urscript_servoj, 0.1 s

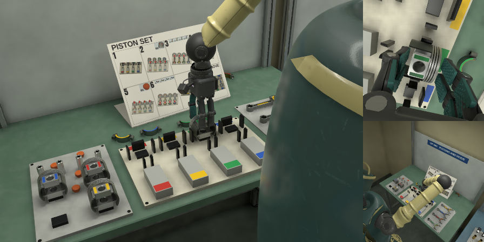R joints 126 26 29 111 -65 -42 -23, 688 -175 77, 0 2 -100, 98 -20 0, 56. Torso joints 741. Base. Camera -108 410 675, 72 -46 -52, -56 -82 -5
servoj([2.2002, 0.4600, 0.4977, 1.9399, -1.1288, -0.7312, -0.4025])
rq_move(128)
set_torso([0.741])
set_base([0.000, 0.000, 0.0000])

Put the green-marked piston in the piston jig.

servoj([2.2012, 0.4584, 0.4961, 1.9411, -1.1319, -0.7286, -0.3994])
set_base([0.000, 0.000, -0.0001])
